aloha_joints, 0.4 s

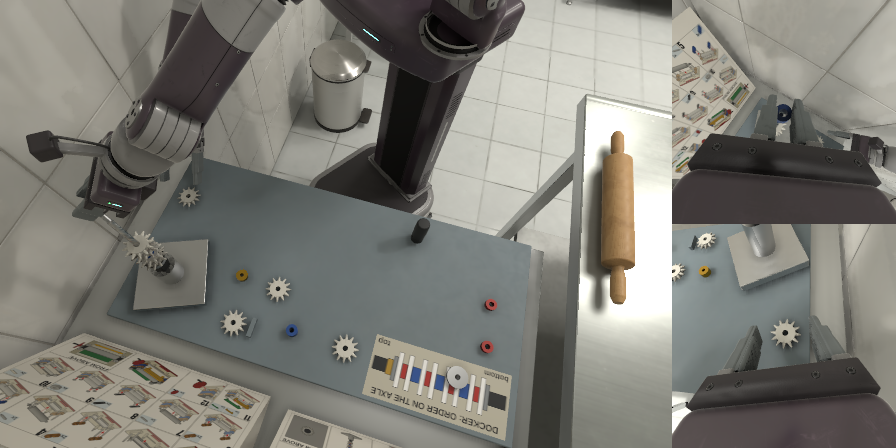R joints -1 57 73 17 99 32 45, 584 -64 77, 51 54 -67, 72 -69 0, 67. L joints 1 45 18 63 67 26 92, 714 109 353, 63 -39 -67, -52 -85 0, 22. Torso joints 819. Base. Camera 593 533 849, -26 -33 -91, -80 61 1
[0.013, 0.786, 0.310, 1.104, 1.175, 0.446, 1.602, 0.23, -0.013, 1.002, 1.270, 0.305, 1.723, 0.565, 0.789, 0.71, 0.819, 0.000, 0.000, 0.000]

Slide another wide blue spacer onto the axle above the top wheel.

[0.009, 0.816, 0.345, 1.067, 1.235, 0.431, 1.539, 0.20, -0.013, 1.003, 1.269, 0.305, 1.722, 0.566, 0.789, 0.71, 0.819, 0.000, 0.000, 0.000]
